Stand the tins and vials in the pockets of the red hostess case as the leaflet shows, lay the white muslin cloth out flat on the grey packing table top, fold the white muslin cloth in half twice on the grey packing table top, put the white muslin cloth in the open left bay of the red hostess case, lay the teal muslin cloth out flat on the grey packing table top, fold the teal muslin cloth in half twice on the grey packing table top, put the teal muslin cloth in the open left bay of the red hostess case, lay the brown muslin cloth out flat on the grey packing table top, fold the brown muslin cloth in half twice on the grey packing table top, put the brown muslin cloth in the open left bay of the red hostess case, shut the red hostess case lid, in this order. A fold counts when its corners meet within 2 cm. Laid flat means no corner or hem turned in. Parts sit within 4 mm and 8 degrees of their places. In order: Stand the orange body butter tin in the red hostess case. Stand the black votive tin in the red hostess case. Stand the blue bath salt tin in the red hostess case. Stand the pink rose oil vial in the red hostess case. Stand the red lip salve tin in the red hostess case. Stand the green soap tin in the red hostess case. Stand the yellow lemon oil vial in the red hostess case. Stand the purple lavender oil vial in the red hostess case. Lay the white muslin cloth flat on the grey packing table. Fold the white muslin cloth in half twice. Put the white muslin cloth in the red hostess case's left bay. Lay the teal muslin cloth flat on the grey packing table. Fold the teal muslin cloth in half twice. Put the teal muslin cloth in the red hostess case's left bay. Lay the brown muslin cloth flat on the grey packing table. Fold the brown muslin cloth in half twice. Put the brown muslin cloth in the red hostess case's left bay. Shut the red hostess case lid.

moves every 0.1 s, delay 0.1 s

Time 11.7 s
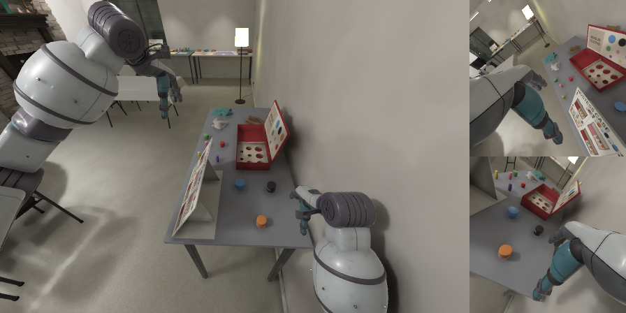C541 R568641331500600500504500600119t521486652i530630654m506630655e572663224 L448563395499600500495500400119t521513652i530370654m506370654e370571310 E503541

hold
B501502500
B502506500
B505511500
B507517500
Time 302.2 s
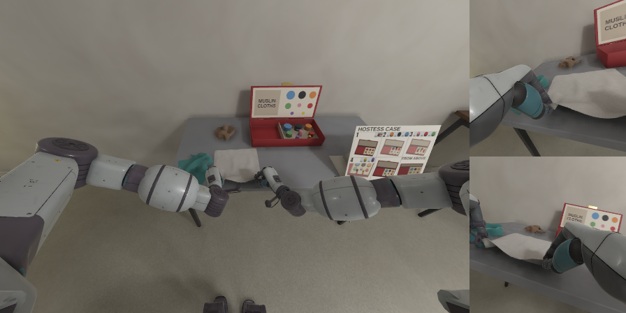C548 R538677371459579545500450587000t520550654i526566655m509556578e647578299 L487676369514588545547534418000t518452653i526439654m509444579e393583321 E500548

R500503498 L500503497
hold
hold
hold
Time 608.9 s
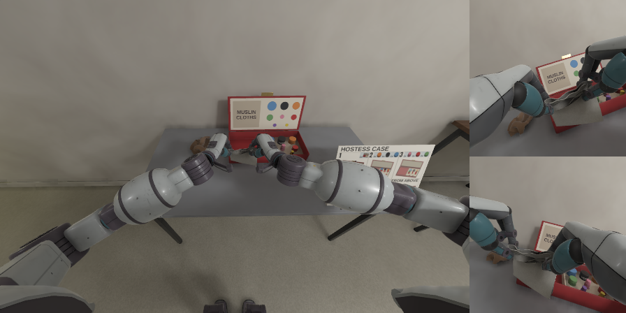C548 R527632383460579546500450586000t521546655i524568656m509555579e651594282 L502632383534582547500550413000t520456655i525436655m509445581e382625278 E500548

R510500535 L509500535t502483496i502510497m500500499e519500523
R509500535 L509500535501499501500t502482495i502512496e518499521
R509500535 L509500535t502481495i502513496m500499498e518498519
R510502535501500500500 L508502534502500500500t502480494i502515495e517499517
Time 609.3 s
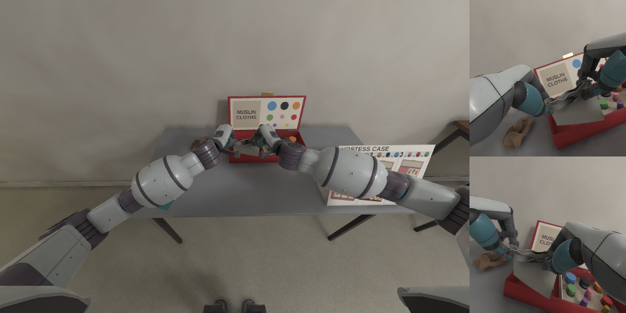C548 R531632398460579546500450586000t521546655i524568656m509555579e650591287 L506632398531582548500550413000t520455655i525435655m509445580e391624288 E500548

R509504535 L508505534t502479493i502516494e516500516
R508507534502500500500 L507507535502500499500m500500499e517500515
R507505535 L505505536i503516494e516498515
R504506535502500500500 L503507535502500500500e515498514
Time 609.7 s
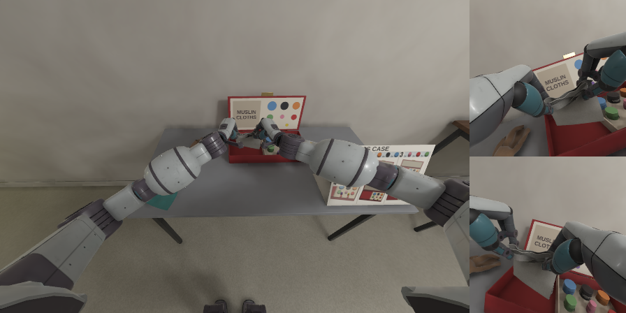C548 R535634413460578548500448585000t521546655i524568656m509555579e646591292 L509634413531581549500552415000t520455655i525435655m509444579e398623296 E500548

R502509535502500500500 L501510534502500500500e515498512
R501511535502500500500 L500511534502500500500e515499511
R500511535503500500500 L499511534503500500500e515499510
R500516533 L499517532e516501509
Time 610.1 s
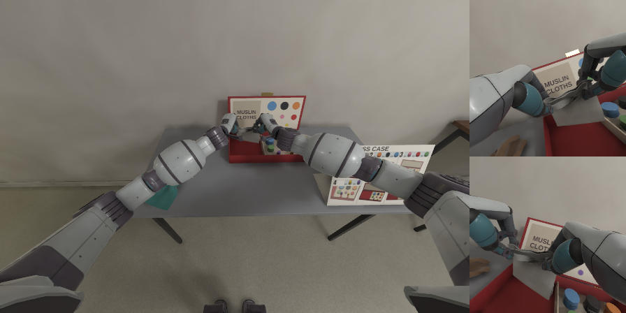C548 R535638429459577549500446584000t521546655i524568656m509555579e639593299 L510637429531580551500554416000t520454655i525434655m509444579e405622302 E500548

R500517531502501500500 L499518531502500499500e517501509
R500519529 L499520529e518502507
R500525525 L498525525e519504505
R500525519 L499525519501499500500e517505503
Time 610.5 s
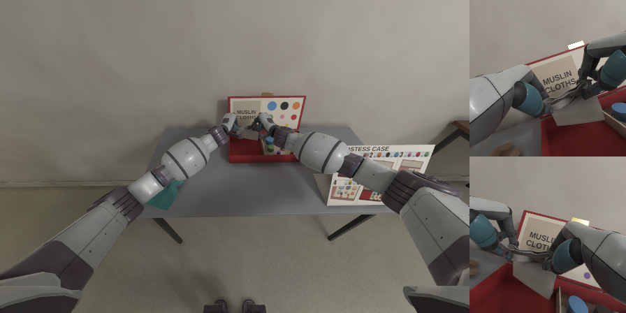C548 R535645440460576551500445583000t521546655i524568656m509555579e630598305 L510644440531579552500555417000t520454655i525434655m509444579e413622307 E500548

R500522513 L499522513
R501517508 L500517507501500500500
R501512504 L499512504
R500506501 L499506501t502482495i502515495
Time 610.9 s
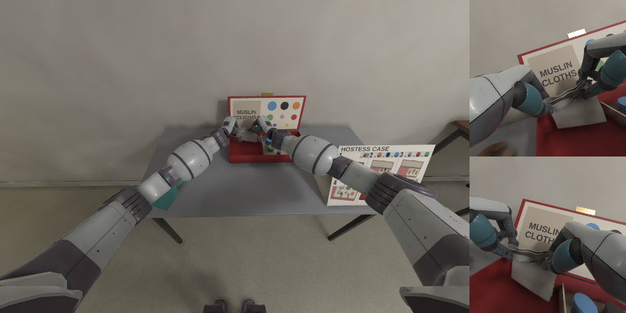C548 R536655447460576551500444583000t521546655i524568656m509555579e623604307 L510654447531579553500556417000t520454655i526434655m509444579e419623308 E500548

R500503500 L499503500t502480494i502516494
Lt502484496i502512496
Lt502485496i502511497
Lt502486496m500500501
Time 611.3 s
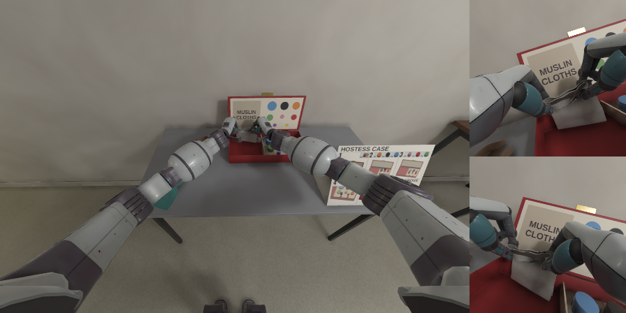C548 R535656447460576551500444583000t521546655i524568656m509555579e621605307 L510655447531579553500556417000t520454655i526434656m509444579e420624308 E500548

Lt501487496i500510496
Li500510497m500501502
hold
Lt502485496
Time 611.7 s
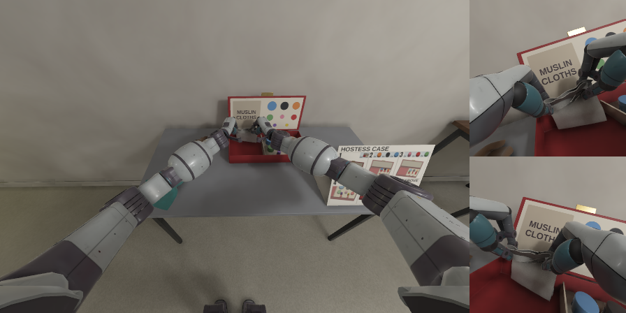C548 R535656447460576551500444583000t521546655i524568656m509555579e621605306 L510655447531579553500556417000t520455655i525435655m509445580e420624307 E500548

Lt502484495i502511496
Lt502483495i502513496m500499499
Lt502482495i502514495
Lt503481495i503516495
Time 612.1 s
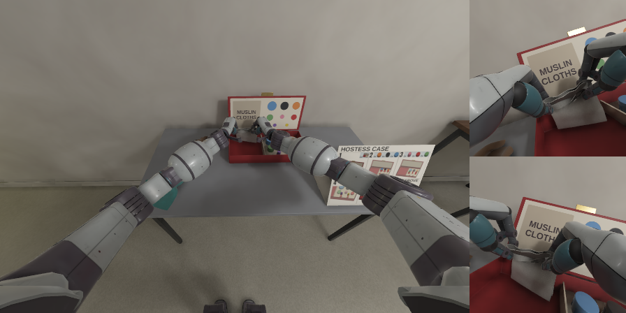C548 R535656447460576551500444583000t521546655i524568656m509555579e621606306 L510655447531579553500556417000t520454655i525434656m509444580e420624307 E500548

Lt503480494i503517494m500500499
Lt503482494i503516494
Lt502479493i502516494
Lt502480494i502514495
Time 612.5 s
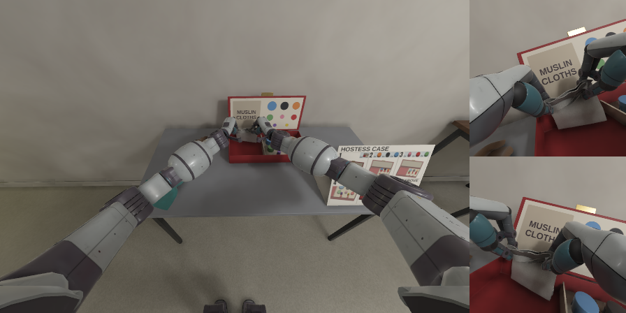C548 R535656447460576551500444583000t521546655i524568656m509555579e621605307 L510655447531579553500556417000t520456655i526436655m509444579e420624307 E500548

Lt502483496i501510497
Lt502482495
Lt502480494i502512496
R501501500 L500502499t502479494i502514495
R501504499 L500504499t503478493i503515494
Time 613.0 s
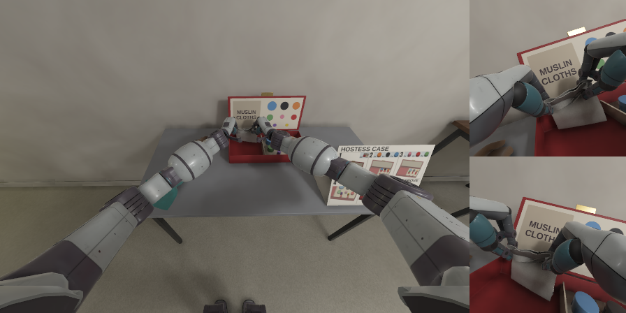C548 R535656447460576551500444583000t521546655i524568656m509555579e621605306 L510655447531579553500556417000t520455655i525436655m509444579e420624307 E500548

R500507497 L499507497
R500508496 L499508496i503516494
R500509494 L499509494t502480494
R501510492 L500510493t502484495i501514495
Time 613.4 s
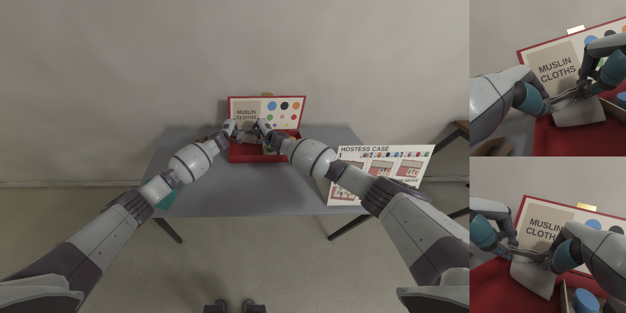C548 R535658446460576551500444583000t521546655i524568656m509555579e621607305 L510658446531579553500556417000t521454655i526434656m509444579e420626306 E500548

R500509490 L500510491t502487497i501511497
R501508490 L500508489499500500500t502486496i502512496m500500501
R501507490499500500500 L500506488t502487497i502511497
R500507488 L500507488499500500500t502487496
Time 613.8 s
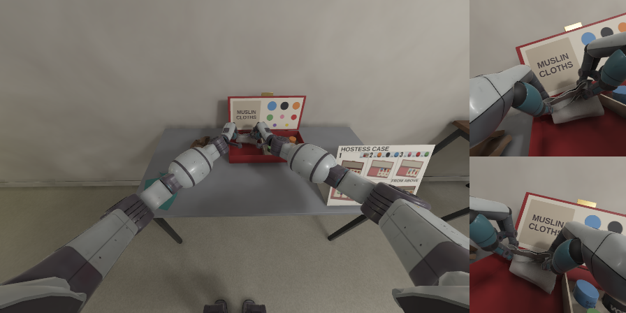C548 R535662442460576551500444583000t521546655i524568656m509555579e621611302 L510662442531579553500556417000t520454655i525434656m509444579e420629303 E500548

R500508488499500500500 L499508489498500501500t502486496m500500501e494502495
R500507489499500500500 L500506489t502487496e493501496
R500505491499500500500 L500505491499500500500t502486496m500501501e495501496
R500505491 L499506492t502485496i502513496
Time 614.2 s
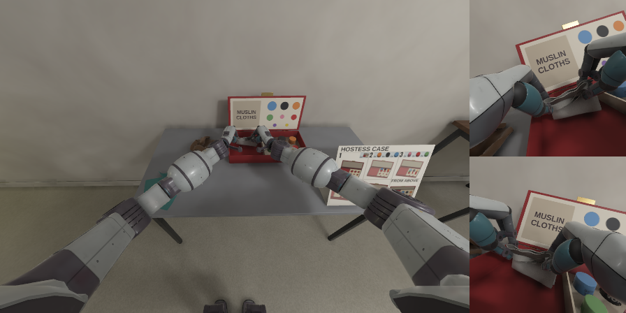C548 R536665438460577550501446584000t521546655i524568656m509555579e623613299 L510664437531580551500554416000t520454655i525433656m509444580e418630300 E500548

R500503493499500500500 L500503494t502486496i501511496m500500499
R501502496 L500503495499500500500t502487497m500500499
Lm500500501
R500501500 Lt502486496
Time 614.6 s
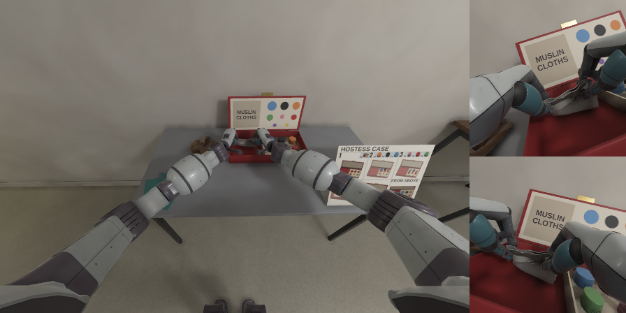C548 R536667435460577549501447585000t521546655i524568656m509555579e624613297 L510666434531580551500553415000t520455655i525436655m509445580e417631298 E500548

Lt502484495
Lt502485496
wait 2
Lt502484496
hold
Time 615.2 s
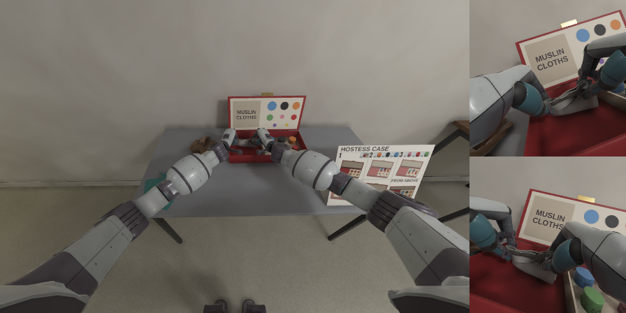C548 R535667435460577549501447585000t521546655i524568656m509555579e624613297 L510666434531581550500553415000t520456656i525437654m509445582e416631298 E500548

Li501507498
hold
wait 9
Li502509497
hold
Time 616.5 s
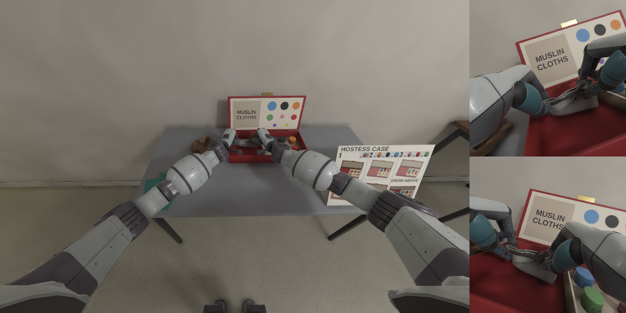C548 R535667435460577549501447585000t521546655i524568656m509555579e624613297 L510666434531581550500553415000t519455655i525435655m509445582e416631298 E500548

hold
Li501510497
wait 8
R500500498 L500500499
R500501497 L500501498
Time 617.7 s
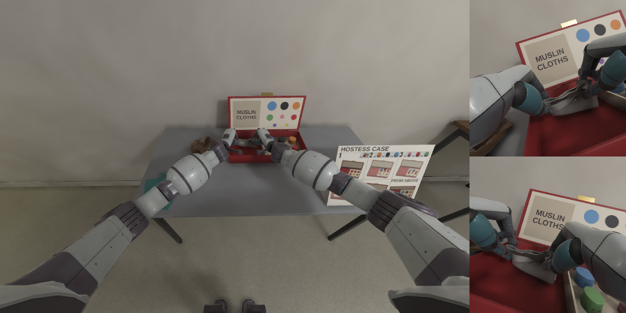C548 R535667434460577549501447585000t521546655i524568656m509555579e624613297 L510666434531581550500553415000t519454655i525434655m509445582e416631298 E500548

R501503496499500500500 L500503496
R501504495e504496500 L500504494499500500500
R500504494499500500500e504497499 L500505493
R500505493 L500505493499500500500
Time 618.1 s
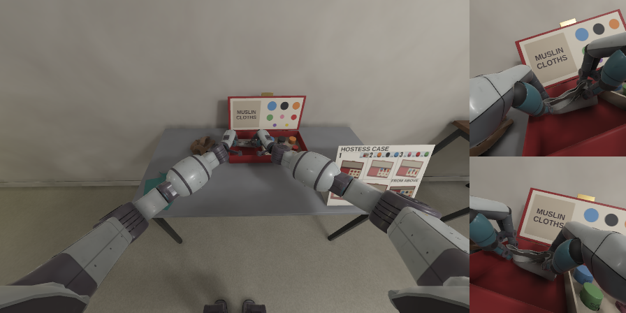C548 R536668432460578548501447585000t521546655i524568656m509555579e625613297 L510668432531581550500552415000t519454655i525434655m509445582e416632297 E500548

R500507492498499500500 L500507493
R500506493 L500506493499500500500
R500504495499500500500 L500505494
R500505495 L499504495499500500500
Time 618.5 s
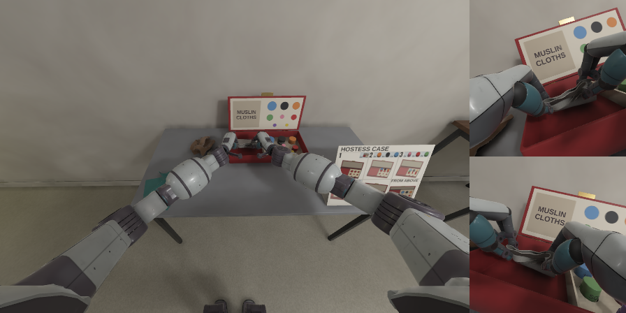C548 R535671429460579547500449586000t521546655i524568656m509555579e626613296 L510670429531582549500551414000t519454655i525434655m509445582e415633295 E500548

R500503496 L500503497
R500503497 L500502498499500500500
R501502499499500500500
hold
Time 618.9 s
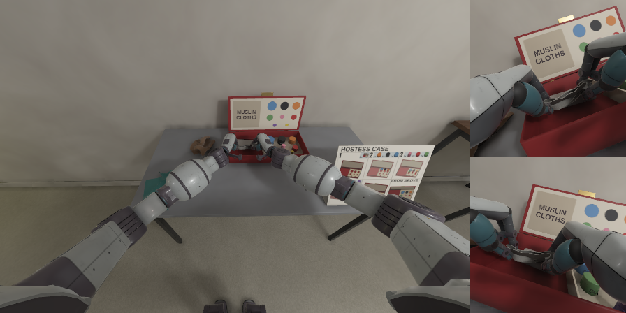C548 R535672428460579546500450586000t521546655i524568656m509555579e627614294 L510672428531582548500550414000t519454655i525434655m509445582e415634294 E500548

hold
hold
hold
hold
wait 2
